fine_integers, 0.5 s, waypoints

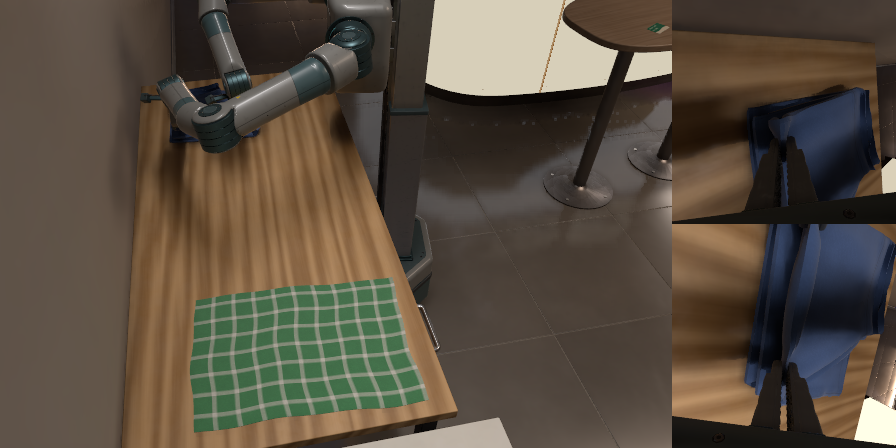R 423 47 866, 10 -56 -82, 14 -81 57, 7. L 605 72 866, 10 -57 -82, 14 -81 58, 7. Base. Camera 160 1736 1972, -2 -73 -68, -100 3 0
42322,4713,86596,25221,2251,745,687,60500,7155,86569,25200,2229,737,741,0,0,0

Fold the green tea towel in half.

42138,5509,86906,25273,2277,683,3197,60366,7965,86879,25249,2248,787,3251,31,-38,-5
